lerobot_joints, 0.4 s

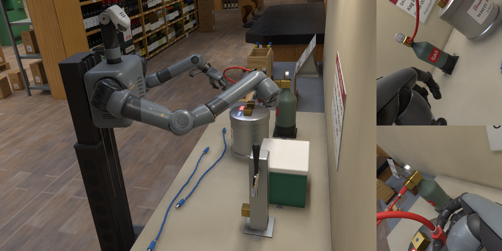R joints 62 12 -21 61 80 -77 43, 652 105 301, -57 71 -42, 82 43 -38, 1, tips 18 29 108, 25 56 109, 6 36 87, -14 42 56. L joints -21 47 36 115 73 -66 -47, 444 551 192, 29 22 -93, -83 54 -13, 18, tips 17 -22 108, 26 -70 109, 6 -44 75, -13 -40 66. Torso joints 681. Base. Camera 611 -1353 872, -18 89 -42, 98 16 -9
{"right_j1.pos": 62.4, "right_j2.pos": 12.0, "right_j3.pos": -21.3, "right_j4.pos": 61.1, "right_j5.pos": 80.2, "right_j6.pos": -77.3, "right_j7.pos": 42.7, "right_grip.pos": 1, "right_thumb_x.pos": 17.9, "right_thumb_y.pos": 29.3, "right_thumb_z.pos": 107.9, "right_index_x.pos": 24.8, "right_index_y.pos": 56.4, "right_index_z.pos": 109.0, "right_middle_x.pos": 5.6, "right_middle_y.pos": 36.4, "right_middle_z.pos": 87.3, "right_ring_x.pos": -13.5, "right_ring_y.pos": 42.4, "right_ring_z.pos": 56.5, "left_j1.pos": -21.4, "left_j2.pos": 47.1, "left_j3.pos": 35.6, "left_j4.pos": 114.8, "left_j5.pos": 72.7, "left_j6.pos": -66.3, "left_j7.pos": -47.4, "left_grip.pos": 19, "left_thumb_x.pos": 17.4, "left_thumb_y.pos": -22.1, "left_thumb_z.pos": 107.9, "left_index_x.pos": 26.1, "left_index_y.pos": -70.4, "left_index_z.pos": 109.2, "left_middle_x.pos": 5.6, "left_middle_y.pos": -43.6, "left_middle_z.pos": 75.0, "left_ring_x.pos": -13.1, "left_ring_y.pos": -40.3, "left_ring_z.pos": 66.4, "t1.pos": 681.3, "forward.pos": 0.0, "left.pos": 0.0, "turn_left.pos": 0.0}

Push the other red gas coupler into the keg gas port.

{"right_j1.pos": 60.4, "right_j2.pos": 12.5, "right_j3.pos": -33.1, "right_j4.pos": 72.1, "right_j5.pos": 76.6, "right_j6.pos": -65.1, "right_j7.pos": 48.0, "right_grip.pos": 0, "right_thumb_x.pos": 20.2, "right_thumb_y.pos": 47.9, "right_thumb_z.pos": 99.0, "right_index_x.pos": 23.9, "right_index_y.pos": 39.4, "right_index_z.pos": 95.6, "right_middle_x.pos": 5.6, "right_middle_y.pos": 35.9, "right_middle_z.pos": 88.3, "right_ring_x.pos": -13.3, "right_ring_y.pos": 41.7, "right_ring_z.pos": 57.1, "left_j1.pos": -21.4, "left_j2.pos": 47.0, "left_j3.pos": 35.5, "left_j4.pos": 114.8, "left_j5.pos": 72.6, "left_j6.pos": -66.2, "left_j7.pos": -47.5, "left_grip.pos": 19, "left_thumb_x.pos": 17.2, "left_thumb_y.pos": -22.1, "left_thumb_z.pos": 108.2, "left_index_x.pos": 26.2, "left_index_y.pos": -71.1, "left_index_z.pos": 109.6, "left_middle_x.pos": 5.6, "left_middle_y.pos": -43.7, "left_middle_z.pos": 74.4, "left_ring_x.pos": -13.2, "left_ring_y.pos": -40.3, "left_ring_z.pos": 66.5, "t1.pos": 682.1, "forward.pos": 0.0, "left.pos": 0.0, "turn_left.pos": 0.0}
